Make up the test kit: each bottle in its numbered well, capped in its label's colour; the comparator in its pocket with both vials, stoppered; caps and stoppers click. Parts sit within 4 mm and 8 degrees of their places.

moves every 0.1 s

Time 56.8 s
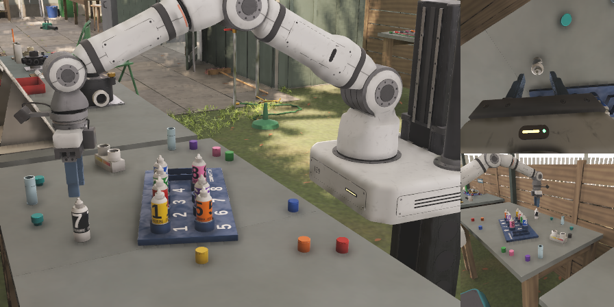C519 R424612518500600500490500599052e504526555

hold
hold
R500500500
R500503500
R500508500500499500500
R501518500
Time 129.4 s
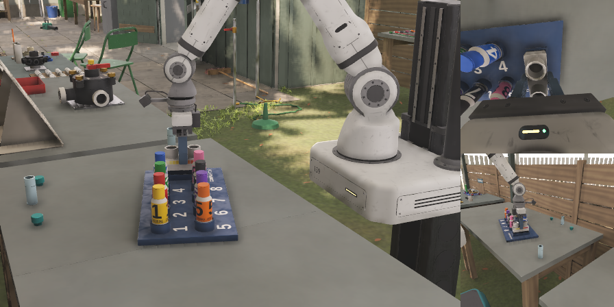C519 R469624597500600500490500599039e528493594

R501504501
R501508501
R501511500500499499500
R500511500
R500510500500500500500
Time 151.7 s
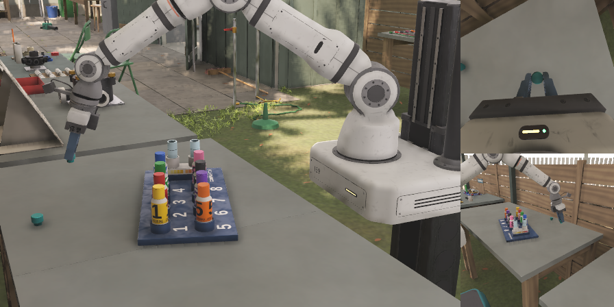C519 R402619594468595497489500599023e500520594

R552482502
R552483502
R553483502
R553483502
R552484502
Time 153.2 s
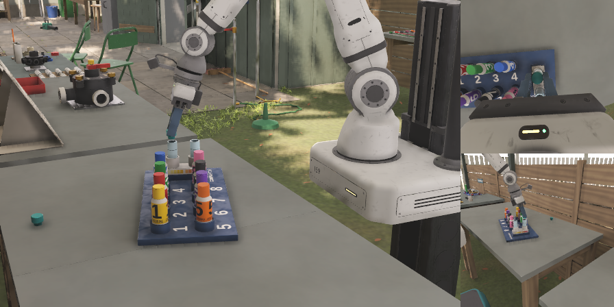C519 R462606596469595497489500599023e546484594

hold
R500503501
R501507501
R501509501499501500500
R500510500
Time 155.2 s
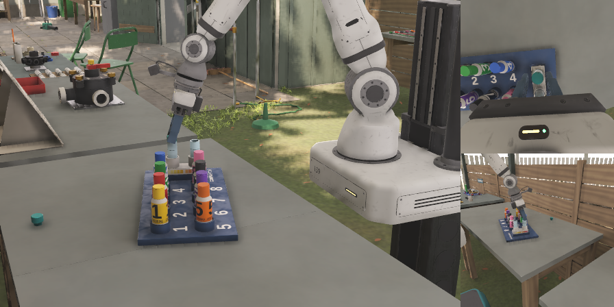C519 R462610597469595496490500600036e543485594

R499486499
R496481497
R490481492500500500508
R479489481
R468499471500500499500
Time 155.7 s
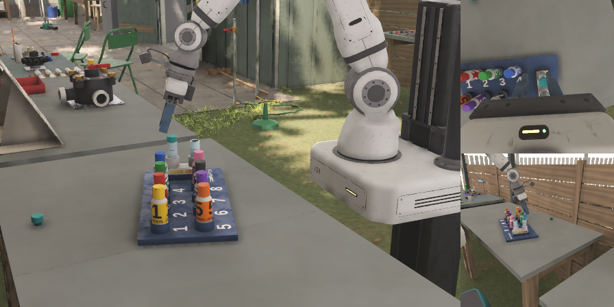C519 R456602591469595496490500600042e545484592

R462509466
R461513465500500499500
R461515465500500499500
R461516465500499499500
R461517465500499499500
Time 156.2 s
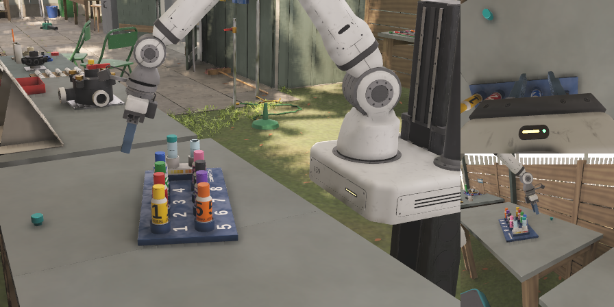C519 R436609573471596497489500599044e527493585

R462517466500500499500
R462517466500500499500
R461517465500500499500
R461517465500500499500
R462518466500500499500
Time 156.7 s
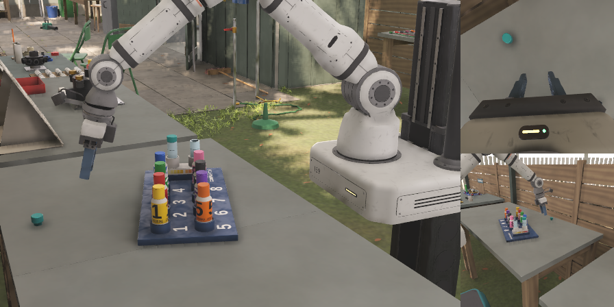C519 R416618555474597497490500599044e510510575

R462518466500500499500
R462517466500500499500
R463516467
R466515470
R475511477500500500500
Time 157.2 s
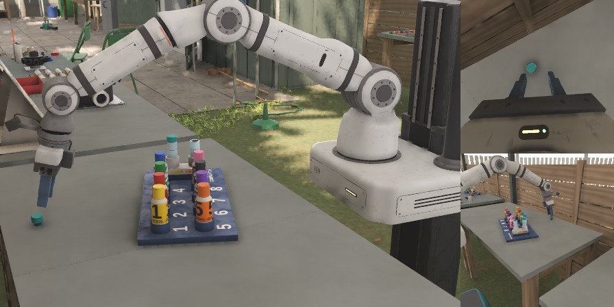C519 R398627538476597498490500599044e496533565

R484507486
R493502494
R498500498
hold
hold
R500504500
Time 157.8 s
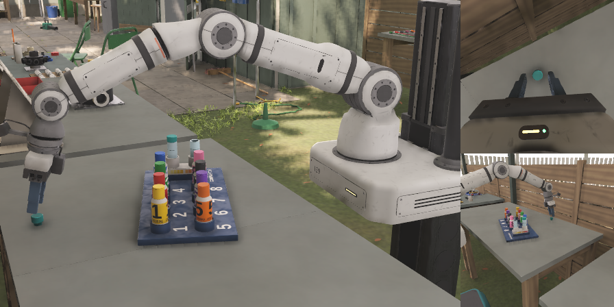C519 R395628536476597498490500599044e494541563

R500508500499499500500
R500514500
R500516500500500500467
R500513500
R500508499
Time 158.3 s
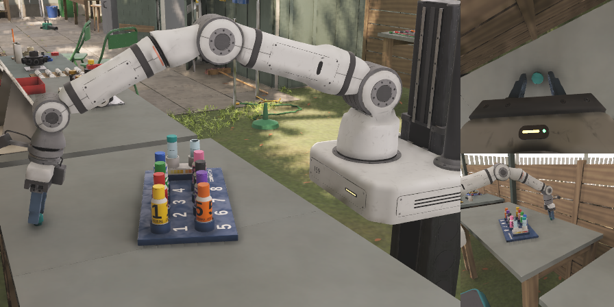C519 R395634535476597497490500599043e492544563

hold
hold
hold
hold
hold
R501499501
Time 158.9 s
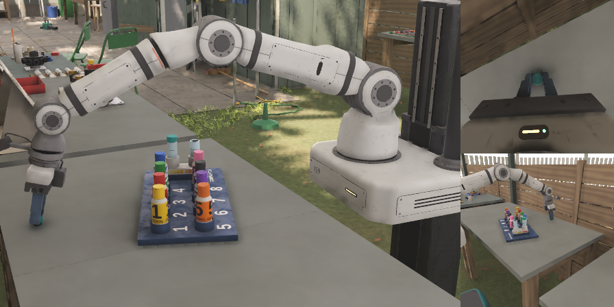C519 R395635535476597497490500599023e492544563

R501492501
R503483503
R513473510
R525468519
R536468527
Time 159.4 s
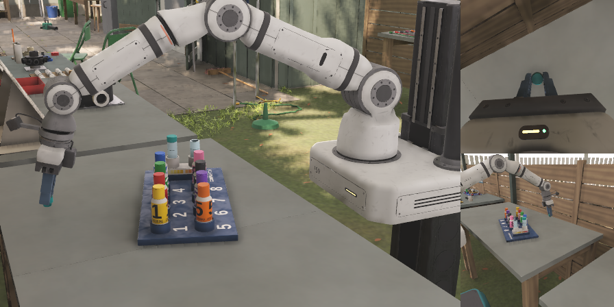C519 R402624541476597497489500599023e497532565

R542472531
R544477534
R545480534
R545483535
R546484535
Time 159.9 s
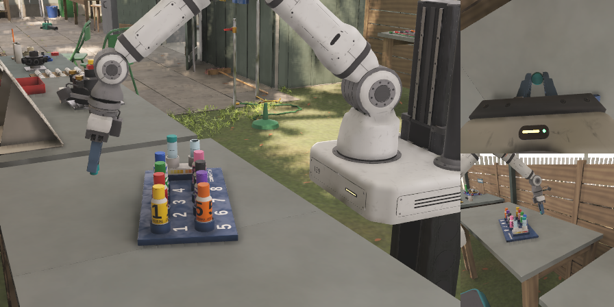C519 R425613558476597497489500599023e513506575

R546484535
R546484535
R545485535
R545485534
R546485534
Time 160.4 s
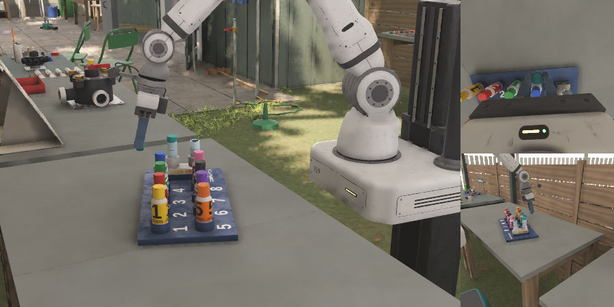C519 R448605576476597497489500599023e532491585

R546485535
R546487535
R545490535
R544497534
R540505530
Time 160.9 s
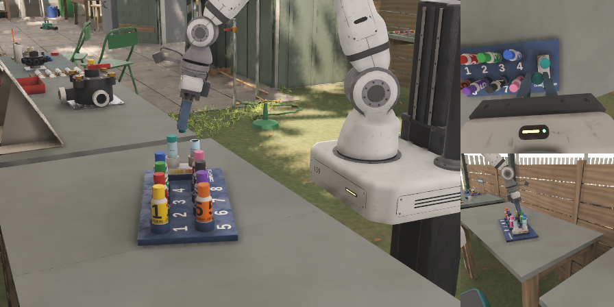C519 R471601594476597497489500599023e552481592

R527513520
R512515510
R503511503
hold
hold
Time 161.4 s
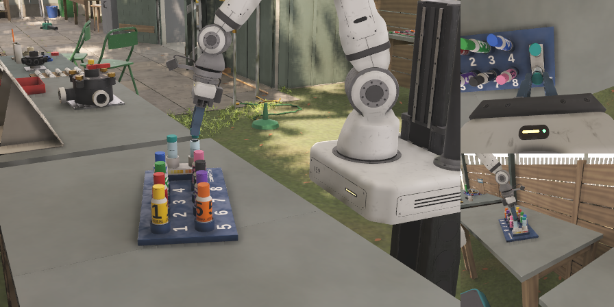C519 R477606598476597498489500599023e554481594

hold
R499503500
R499507500
R499509500
R500510500
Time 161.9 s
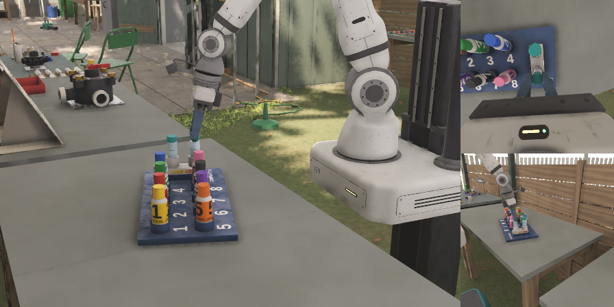C519 R476609598476597498489500599023e552481594

R500510500
R500510500
R500510500
R500512500
hold
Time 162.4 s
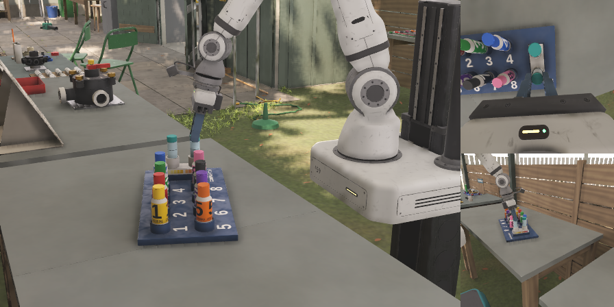C519 R476610598475597497490500599023e550482594

hold
R500507500
R500503500500500499514
R500501500
hold
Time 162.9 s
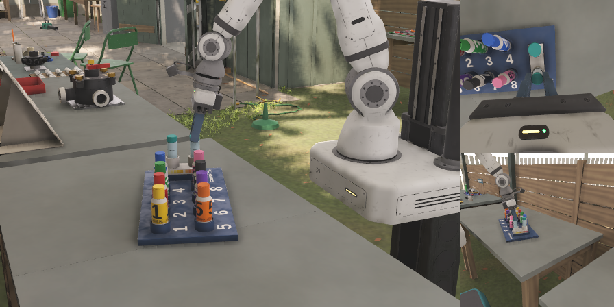C519 R476610598476597497490500599028e551482594

hold
R500498500
R501490500
R503480500500500499540
R513466499500500496540
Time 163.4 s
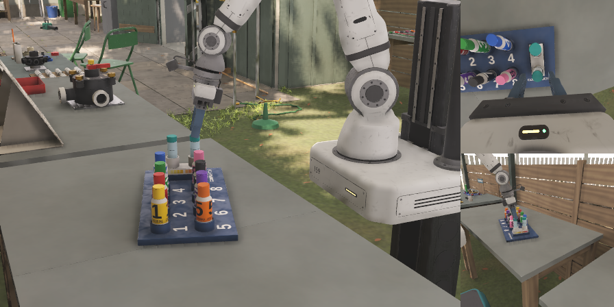C519 R477605598477597497490500599051e554481594

R525456499500500492534
R537453498501500487500
R541458498502500484500
R534469498502500486500
R523480498501500491500
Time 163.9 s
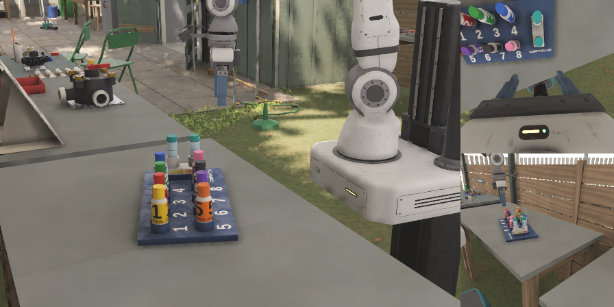C519 R494585597498600500490500599080e574477592

R512490499
hold
hold
R500501500
hold
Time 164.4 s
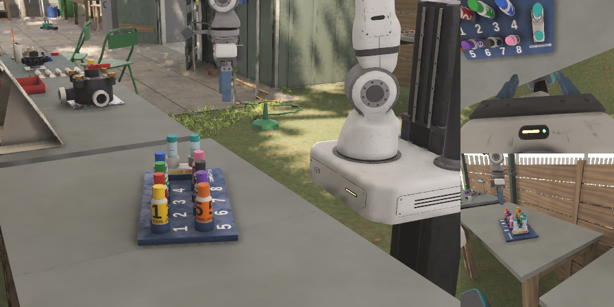C519 R496583597500600500490500599080e576477592

hold
hold
hold
hold
hold
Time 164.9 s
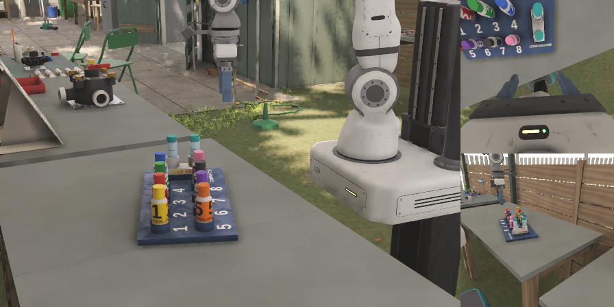C519 R496583597500600500490500599080e576477592

done
